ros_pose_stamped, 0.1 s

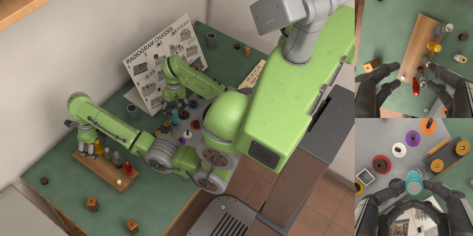R 445 -63 146, -1 1 -100, 58 82 0, 24, tips 18 -19 146, 18 21 146, -18 3 140, -18 -6 141. L 551 281 184, 0 -1 -100, 33 -94 0, 50, tips 18 33 147, 18 -33 147, -18 -33 147, -18 33 147. Base. Camera -115 659 1341, 35 -47 -81, -79 -61 1
right_pose: {position: {x: 0.4447, y: -0.0625, z: 0.1459}, orientation: {x: -0.304, y: -0.953, z: -0.002, w: 0.005}}
right_gripper: {position: 0.0240}
right_thumb: {thumb_x: 0.0185, thumb_y: -0.0192, thumb_z: 0.1456}
right_index: {index_x: 0.0184, index_y: 0.0208, index_z: 0.1462}
right_middle: {middle_x: -0.0184, middle_y: 0.0035, middle_z: 0.1405}
right_ring: {ring_x: -0.0184, ring_y: -0.0058, ring_z: 0.1409}
left_pose: {position: {x: 0.5512, y: 0.2815, z: 0.1844}, orientation: {x: 0.986, y: 0.168, z: -0.001, w: 0.002}}
left_gripper: {position: 0.0500}
left_thumb: {thumb_x: 0.0184, thumb_y: 0.0331, thumb_z: 0.1468}
left_index: {index_x: 0.0184, index_y: -0.0328, index_z: 0.1467}
left_middle: {middle_x: -0.0184, middle_y: -0.0328, middle_z: 0.1467}
left_ring: {ring_x: -0.0184, ring_y: 0.0328, ring_z: 0.1467}
base: {forward: 0.0000, left: 0.0000, turn_left: 0.000}

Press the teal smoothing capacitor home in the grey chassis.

right_pose: {position: {x: 0.4453, y: -0.0626, z: 0.1404}, orientation: {x: -0.303, y: -0.953, z: -0.006, w: -0.004}}
right_gripper: {position: 0.0091}
right_thumb: {thumb_x: 0.0185, thumb_y: 0.0160, thumb_z: 0.1260}
right_index: {index_x: 0.0184, index_y: -0.0284, index_z: 0.1137}
right_middle: {middle_x: -0.0184, middle_y: -0.0269, middle_z: 0.1186}
right_ring: {ring_x: -0.0184, ring_y: 0.0254, ring_z: 0.1191}
left_pose: {position: {x: 0.5512, y: 0.2816, z: 0.1844}, orientation: {x: 0.986, y: 0.168, z: -0.001, w: 0.002}}
left_gripper: {position: 0.0504}
left_thumb: {thumb_x: 0.0184, thumb_y: 0.0336, thumb_z: 0.1465}
left_index: {index_x: 0.0184, index_y: -0.0330, index_z: 0.1470}
left_middle: {middle_x: -0.0184, middle_y: -0.0330, middle_z: 0.1470}
left_ring: {ring_x: -0.0184, ring_y: 0.0330, ring_z: 0.1470}
